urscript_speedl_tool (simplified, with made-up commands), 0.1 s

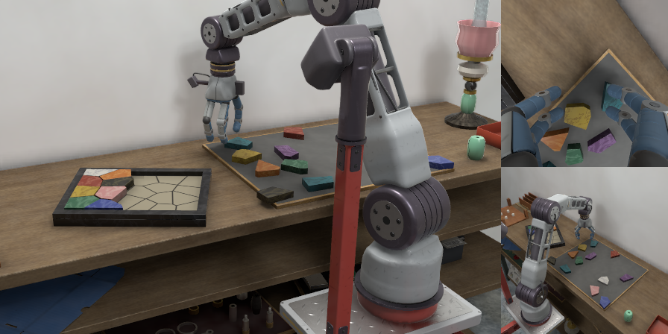R -62 553 1569, 0 100 2, 33 -2 94, 66, tips 18 -41 143, 18 41 143, -18 41 143, -18 -41 143. Camera 620, 0 38 93, 100 -1 0

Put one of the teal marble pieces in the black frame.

speedl(in_tool([-0.036, 0.158, 0.016, 0.10, 0.04, 0.69]), a=5)
rq_move(121)
set_thumb([0.000, 0.000, 0.000])
set_index([0.000, 0.000, 0.000])
set_middle([0.000, 0.000, 0.000])
set_ring([0.000, 0.000, 0.000])
